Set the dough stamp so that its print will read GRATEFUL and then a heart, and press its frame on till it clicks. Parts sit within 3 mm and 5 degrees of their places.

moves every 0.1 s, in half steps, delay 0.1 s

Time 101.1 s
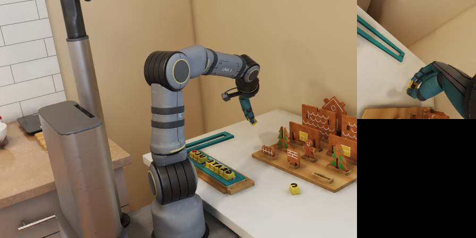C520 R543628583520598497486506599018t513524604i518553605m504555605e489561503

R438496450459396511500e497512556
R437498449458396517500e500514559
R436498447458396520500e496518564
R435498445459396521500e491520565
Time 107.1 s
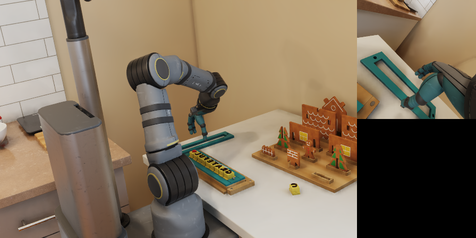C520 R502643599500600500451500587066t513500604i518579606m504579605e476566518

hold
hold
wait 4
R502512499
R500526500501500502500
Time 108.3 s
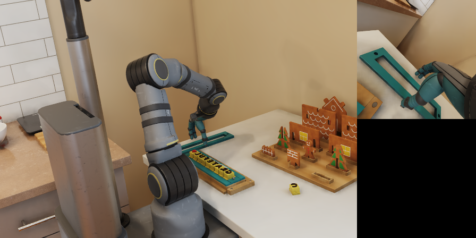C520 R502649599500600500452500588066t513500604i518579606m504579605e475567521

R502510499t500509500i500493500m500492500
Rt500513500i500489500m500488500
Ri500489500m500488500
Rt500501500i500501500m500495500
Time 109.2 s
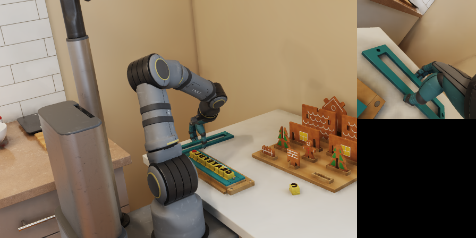C520 R502650599500600500452500588048t513510605i517570605m503570605e476567522

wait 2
Rt503539487i499474494m501485497
Rt502536490i499477495m501487498
Rt502532492i499479496m500488498
R502500499t501527494i500482497m500490498
R502488499500498500500t501525495i500484498
R499472496502494499500t501524496i500485498m500491499
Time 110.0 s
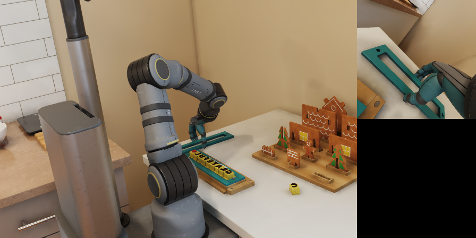C520 R502650599500600500452500588048t513509604i518570605m503570605e476567522

R489444488515482497500t501525496i499484498
R472424473529468492500t502530493i499481497m500489498
R447418452544454489500t503535491i499478496m500487498
R425426431552444488500t504540487i500474494m501485497e631478311
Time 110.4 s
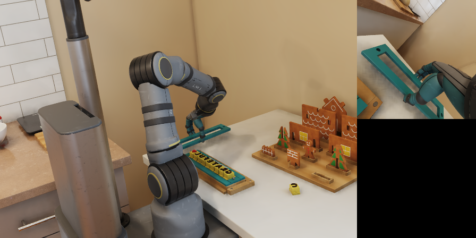C520 R498641596502599512441492580048t512509605i517570605m503570605e482562509

R405442413547434487500t504541486i500473493m501485496
R392454402537426486500
R397464391523418484500t503539487i499474494
R413474385511412480500t503536490i498477495m500487497
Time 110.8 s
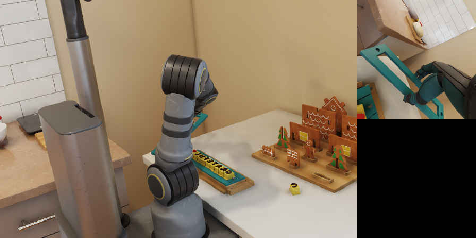C520 R483633583500594534415482550048t512509604i519569605m504570605e501564484

R448486380502406474500t502532492i498480496m499488497
R487494380497404468500t502528494i499483497m499490498
R536498387488408465500t502525495i500485498m500491498
R576500396476414466500t502523496i500486498m501492498
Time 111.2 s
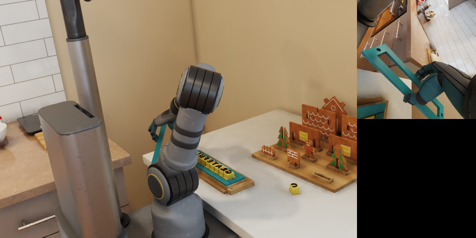C520 R477631567497594535401493509048t512509604i517570605m503570605e506567476

R609504409461422471500e489484547
R630508421448430478500t502528494i500482497m500489498e470470582
R637514431448442488500t502534491i499478496m500487498e456464604
R632520442455454495500t503539488i499475495m500486497e466474605
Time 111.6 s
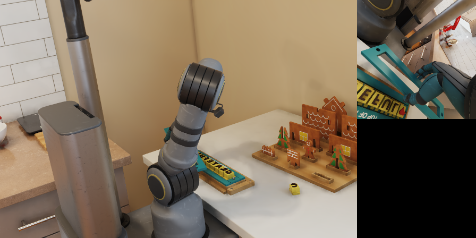C520 R493633553500598517405506468048t513509604i518570605m504570605e507566479

R601526456470468499500e491488575
R565530471483480500500e509500545
R533524484490488500500t503538489
Rt503535490i500477495m500487497
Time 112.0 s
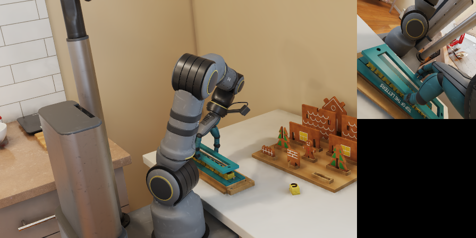C520 R508638546499600501413500451048t512509604i517569605m504570605e505564492

Rt503533491i500479496
R504500499499500498500t502531493i499480497m500489498
Rt502529494i499482497
Rt502528494m500490498
Rt502527494i500483497
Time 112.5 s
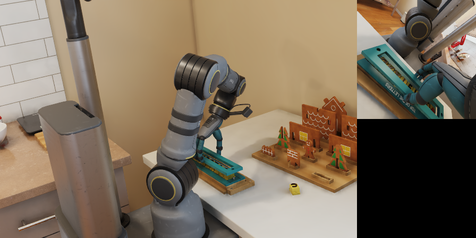C520 R509638546500600500413500450048t512509604i517570605m503570605e505564493

Rt502528494
Rt502531493i500480497m500489498
Rt502533492i499479497m500488498
Ri499479496
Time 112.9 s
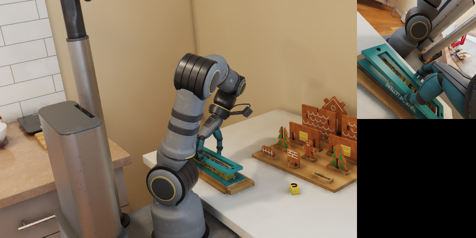C520 R509638546500600500413500450048t512509604i518570605m503570605e505564493

hold
hold
R503498500499500506500
R507500503495500518500
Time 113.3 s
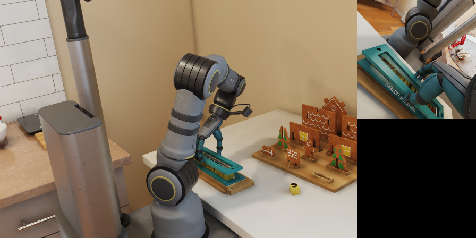C520 R509638546500600500413500450048t512509604i517570605m503570605e505564493

R511502505489500530500
R513506505485500538500
R513510505484500536500
R510514503
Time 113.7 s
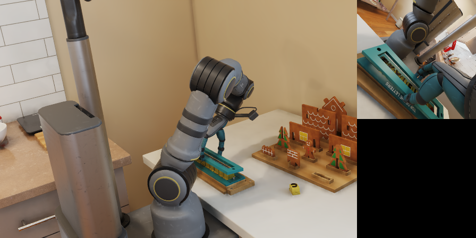C520 R510639546483598493415482451048t512509604i517570605m503570605e517570495

R503512500
R496508498
R492504496502500496500
R491502494509500484500
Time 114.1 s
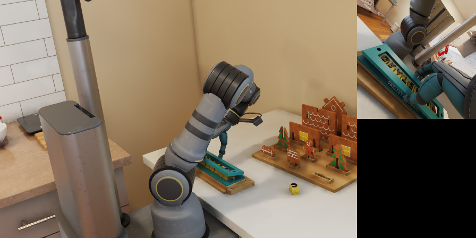C520 R510640546478597490416476451048t512509604i517570605m503570605e521572497

R491502494515500472500
R494504495519500465500
R495508496518500466500e407458492
R499512498e434472500
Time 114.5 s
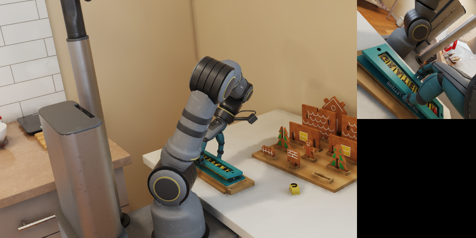C520 R509641546493600499414494450048t512509604i517570605m503570605e510566494

R500512497e465486502
R502512499
R502510499
hold
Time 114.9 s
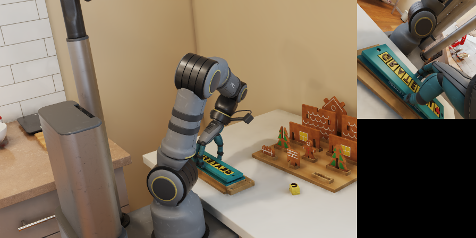C520 R509643546499600502413500450048t512509604i517570605m503570605e506564494

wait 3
R502502499t501518498i500488499m501493499
R502504499t500502500i500499500m500499500
R502502499t500499500i500501500m500501500
R503500500t500499500i500502500m500502500
R503496500t500499500i500502500m500502500
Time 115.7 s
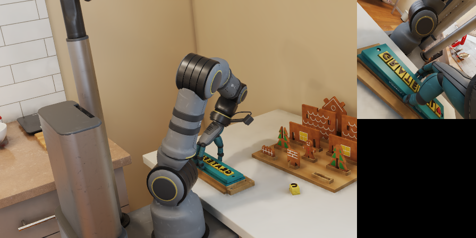C520 R509644546499600502413500450051t512507604i517571605m503571605e506564494

R500490500t500498500i500502500m500503500
R500482500499500498500t500494500i500506500m500505500
R499474498496500498500t500496500i500504500m500504500
R500478497t500498500i500501500m500501500
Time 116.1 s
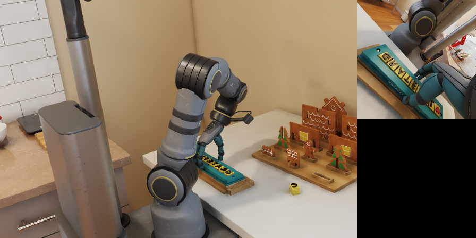C520 R509643546499600502413500450058t512505604i517574605m503575605e506564494

Rt500501500i500498500m500499500
R502494499
Rt501503500i500497500m500497500
Rt501508500i500492500m500492500
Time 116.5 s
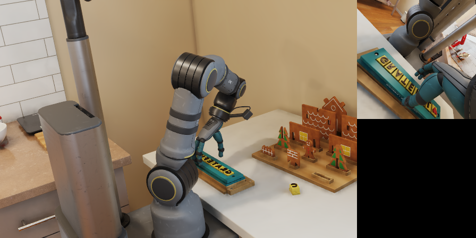C520 R509640546500600500413500450060t512503604i517575605m503576605e504564494

Rt500512500i500488500m500488500
Rt500512500i500488500m500488500
Rt500504500i500497500m500498500
Rt502520495i500487497m500493498
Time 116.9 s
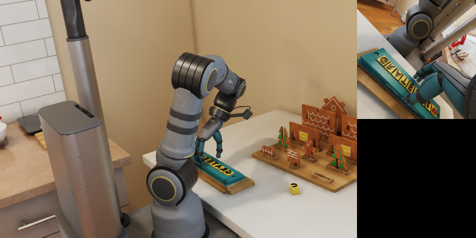C520 R509640546500600500413500450036t513515605i517562605m503563605e504564494

Rt500502500i500498500m500497500
Rt500508499i500494499m500495499
Rt499494502i500504501m500500501
R502504499
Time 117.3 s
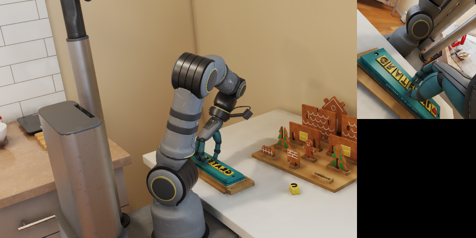C520 R509640546500600500413500450022t513523604i517557604m503559605e504564494

R502510499
R502516499t500498500
R502518499
R502518499
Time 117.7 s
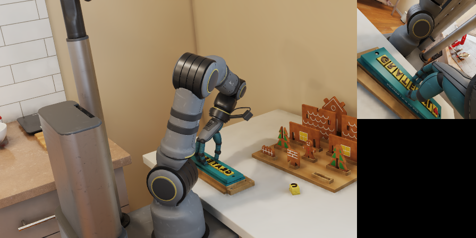C520 R509641546499600500413500450029t513519605i517560605m503560605e505564494

R502522499
R503526500
R503528500
R503528500
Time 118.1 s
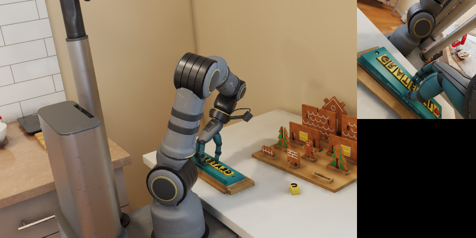C520 R509642546500600500413500450029t513518604i517560605m503560605e506564495

hold
Rt500506500i500497500m500498500
Rt501512498i500493499m500496499
Rt501517496i500490498m500495499
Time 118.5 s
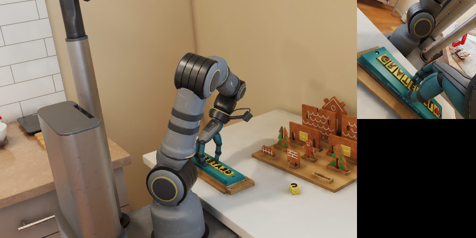C520 R509642546500600500413500450029t513519604i518560605m503559605e506564495

hold
R502524499t501515497i500490499
R502512499t500503501i500499502m500507502
R503496500504500499500t500480504i500514503m500523503
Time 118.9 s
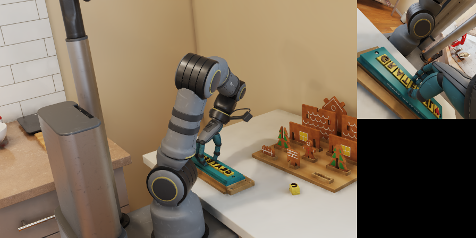C520 R509642546499600499413499450021t513525603i518559605m503557604e506564495

R504472499511502495500t500469501i500527500m500532501e471492476
R500446497516504491500t500463498i500529499m500528500e478496447
R501420494525506487500t500474495i500519496m500516498e499508408
R503398493544510479500t500490497i500507498m500505498e517530361
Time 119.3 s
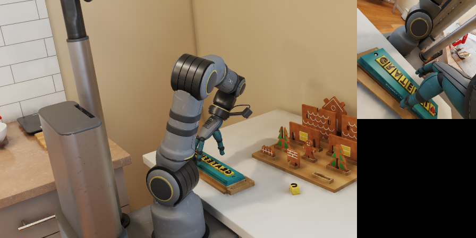C520 R509636546503600506413505452081t513491604i518588604m503589606e504564488

R511378492555518474500t500498500m500501500e517544346
R529356492547526477500m500499500e505536384
R551352496529530485500e491514445
R582384502511530492500e491494504
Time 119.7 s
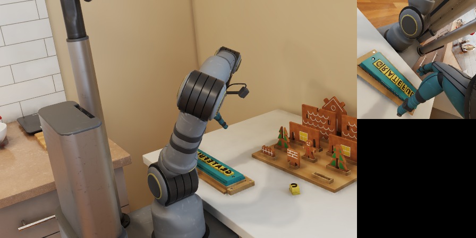C520 R512616546516594529410526465081t513488603i518590604m503590605e506569470

R601428505501526494500e494482536
R595466507498518497500e497482544
R574486504496512498500
R544496503
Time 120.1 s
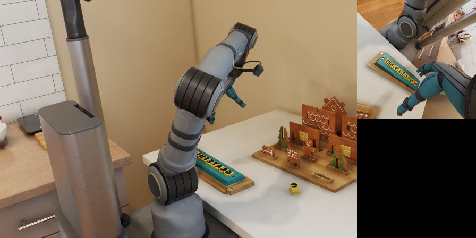C520 R525607547520594528407527476081t513489603i518590604m503589605e505567473

hold
hold
hold
R502500499
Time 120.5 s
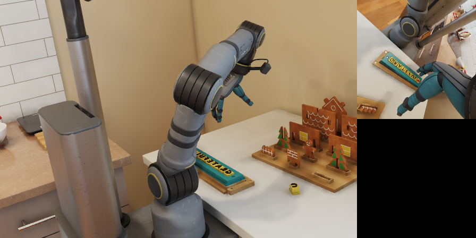C520 R529606547521594526407527477081t513489603i518590604m503589605e505566476

hold
hold
hold
hold
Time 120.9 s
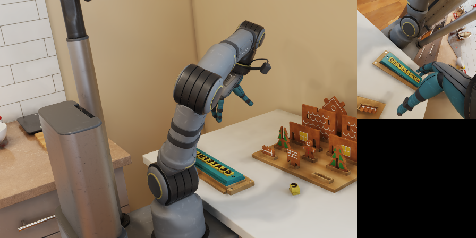C520 R529607547521594526407528477081t513489603i518590604m503589605e505566476

hold
hold
hold
hold
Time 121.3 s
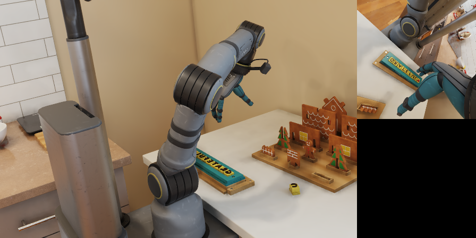C520 R529607547521594526407528477081t513489603i518590604m503589605e505566476

done
